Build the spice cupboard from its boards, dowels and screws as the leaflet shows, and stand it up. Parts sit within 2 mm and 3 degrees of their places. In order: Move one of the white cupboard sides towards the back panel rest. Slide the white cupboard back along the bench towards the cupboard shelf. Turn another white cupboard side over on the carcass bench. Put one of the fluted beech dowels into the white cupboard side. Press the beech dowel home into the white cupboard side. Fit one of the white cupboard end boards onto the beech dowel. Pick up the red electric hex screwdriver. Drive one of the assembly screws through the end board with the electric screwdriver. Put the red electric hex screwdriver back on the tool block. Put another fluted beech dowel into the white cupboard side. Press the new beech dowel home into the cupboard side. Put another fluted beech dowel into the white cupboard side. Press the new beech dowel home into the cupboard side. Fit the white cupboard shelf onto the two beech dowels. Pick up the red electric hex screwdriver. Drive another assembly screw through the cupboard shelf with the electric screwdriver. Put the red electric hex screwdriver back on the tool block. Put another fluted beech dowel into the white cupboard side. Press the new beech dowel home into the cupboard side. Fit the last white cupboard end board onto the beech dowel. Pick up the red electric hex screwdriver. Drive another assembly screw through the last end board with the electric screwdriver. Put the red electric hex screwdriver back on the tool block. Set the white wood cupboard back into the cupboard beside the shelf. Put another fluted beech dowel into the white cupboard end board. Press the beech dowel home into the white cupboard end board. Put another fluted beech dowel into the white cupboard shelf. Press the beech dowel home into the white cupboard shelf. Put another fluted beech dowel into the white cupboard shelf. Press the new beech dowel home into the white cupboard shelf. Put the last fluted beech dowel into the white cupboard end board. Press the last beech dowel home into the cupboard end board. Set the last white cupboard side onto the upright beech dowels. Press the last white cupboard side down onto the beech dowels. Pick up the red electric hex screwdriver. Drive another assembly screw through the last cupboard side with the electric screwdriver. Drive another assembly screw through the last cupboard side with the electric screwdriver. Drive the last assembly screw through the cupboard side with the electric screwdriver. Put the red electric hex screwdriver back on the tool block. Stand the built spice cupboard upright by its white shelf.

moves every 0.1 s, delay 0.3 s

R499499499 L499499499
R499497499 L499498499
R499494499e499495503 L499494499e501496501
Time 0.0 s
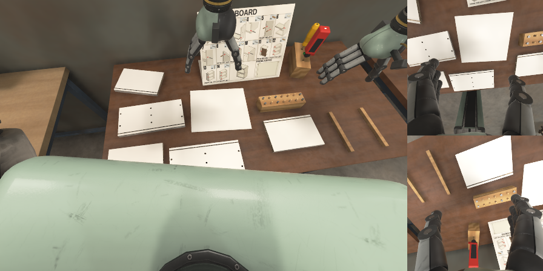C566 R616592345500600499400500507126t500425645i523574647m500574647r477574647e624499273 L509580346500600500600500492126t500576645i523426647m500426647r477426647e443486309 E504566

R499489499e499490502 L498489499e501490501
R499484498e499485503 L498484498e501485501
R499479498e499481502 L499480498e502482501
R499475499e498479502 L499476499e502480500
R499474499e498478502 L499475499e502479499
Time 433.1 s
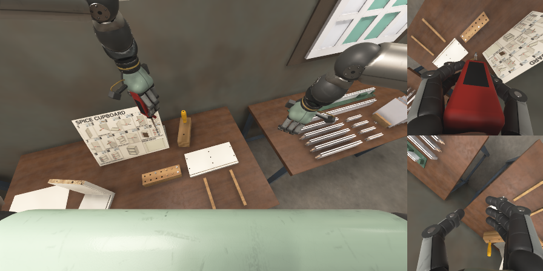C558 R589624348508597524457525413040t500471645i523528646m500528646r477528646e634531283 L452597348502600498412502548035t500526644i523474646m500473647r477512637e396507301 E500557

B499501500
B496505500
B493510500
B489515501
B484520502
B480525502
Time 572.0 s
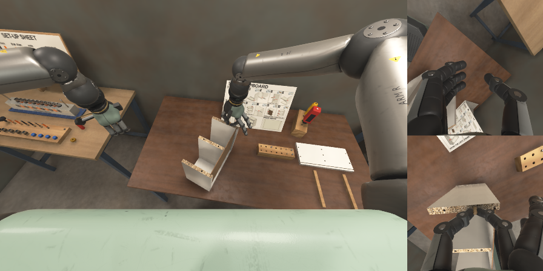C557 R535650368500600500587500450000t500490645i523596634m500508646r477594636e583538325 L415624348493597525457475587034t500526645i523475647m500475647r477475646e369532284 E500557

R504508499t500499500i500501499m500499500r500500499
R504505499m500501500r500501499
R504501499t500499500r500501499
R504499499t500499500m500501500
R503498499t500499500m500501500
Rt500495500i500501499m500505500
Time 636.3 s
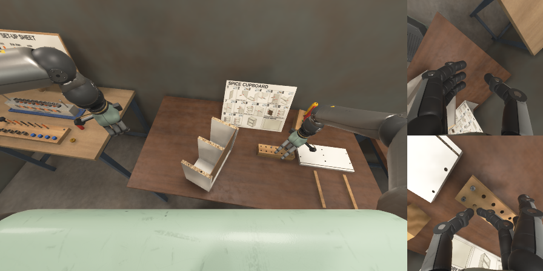C558 R626694356501600501418501442003t500489645i523583643m500510646r477582643e620571300 L414624347492597524457475587034t500526645i523475647m500475647r477475646e368532282 E500557

R499498499499500500500i500505497m500494498r500506496
hold
R500499499
R500494499i500502499r500502499
R500484499
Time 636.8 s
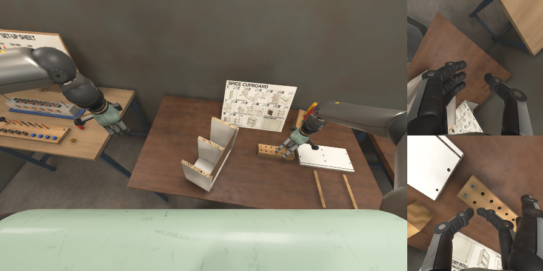C558 R626690356500600500418500442004t500489645i523589640m500510647r477588640e622568299 L414624347492597524457475587034t500526645i523475647m500475647r477475646e368532283 E500557

R500471499i500502498
R499457498i500504497e512474491
R497448497e513469489
R491443495500499500500i500499500m500493497e513469486
R479446490499498500500t500505498i500498501m500492497r500499501e511473487
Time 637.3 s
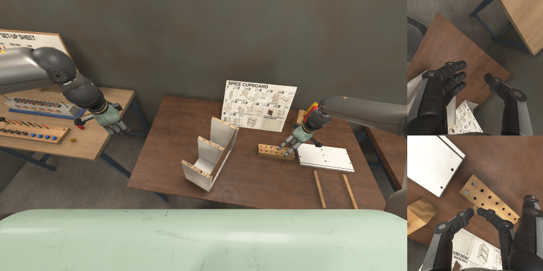C558 R626681356501600500418500442004t500489645i523591638m500511647r477590638e625563297 L414624347492597524457475587034t500526645i523475647m500475647r477475646e368532282 E500557

R464458484499497500500i500497502m500491497r500497502e507479490
R453471480498496501500t500506497i500494504m500490496r500495503
R446482478498495501500t500507497i500493504m500489495r500495503
R443491477498494501500i500493504r500495503
R441492477499494501500t500505498i500495503m500491496r500495503
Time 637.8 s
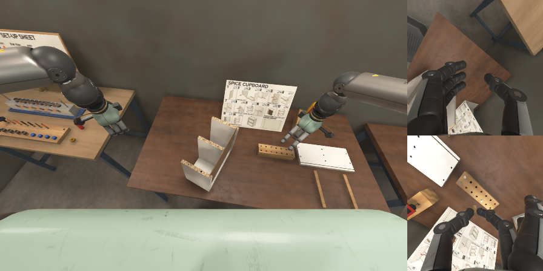C558 R615655351500600500421500439003t500489645i523591638m500510647r477589640e632548289 L414624348492597524457475587034t500526645i523475647m500475647r477475646e368532283 E500557

R442493476499494501500i500495502m500492497r500497502e490497514
R442493476499494501500t500503499i500499500m500494498r500500499e486495519
R443493476499495501500i500503498r500504497
R442492476499495501500i500507497r500506496
R443493476499494501500i500506497r500506497
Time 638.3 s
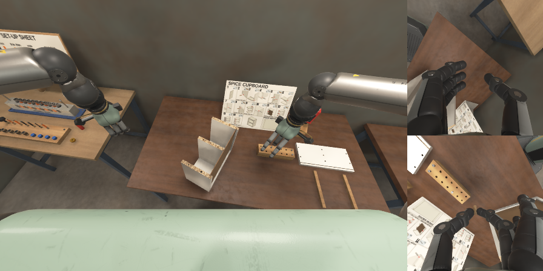C558 R584650339500600498428498431003t500489645i523582643m500510647r477582643e631546292 L414624348492597524457475587034t500526645i523475647m500475647r477475646e368532283 E500557

R443493477499494502500i500504497r500505498e469498529
R442493476498494502500e464496531
R443492476499495501500
R444492476499495501500i500502499r500502498
R444493476499494501500r500503497
